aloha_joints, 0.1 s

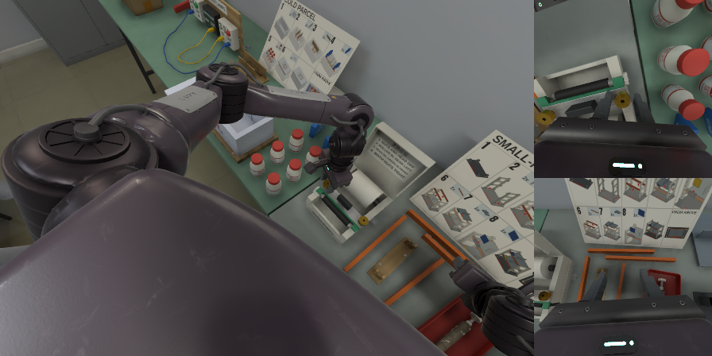R joints 63 73 -98 126 -26 -53 -64, 465 -245 197, 64 -5 -76, -7 -100 0, 59. L joints 62 28 -84 74 -76 -22 100, 497 140 91, -1 0 -100, 53 85 0, 38. Torso joints 873. Base. Camera 105 43 766, 36 33 -87, 67 -75 0
[1.076, 0.495, -1.458, 1.297, -1.320, -0.379, 1.747, 0.35, 1.107, 1.266, -1.713, 2.205, -0.457, -0.922, -1.114, 0.54, 0.873, 0.000, 0.000, 0.000]

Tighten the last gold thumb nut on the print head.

[1.054, 0.490, -1.426, 1.292, -1.333, -0.407, 2.235, 0.35, 1.105, 1.265, -1.716, 2.203, -0.450, -0.922, -1.119, 0.54, 0.874, 0.000, 0.000, 0.000]
